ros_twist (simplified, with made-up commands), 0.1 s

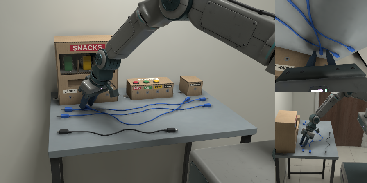R 721 376 20, 40 31 -87, -61 79 0, 32. Camera -286 460 441, 90 -26 -34, -26 -96 3

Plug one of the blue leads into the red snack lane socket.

twist: {linear: {x: 0.002, y: 0.003, z: -0.006}, angular: {x: 0.00, y: 0.00, z: 0.00}}
gripper: {position: 0.032}
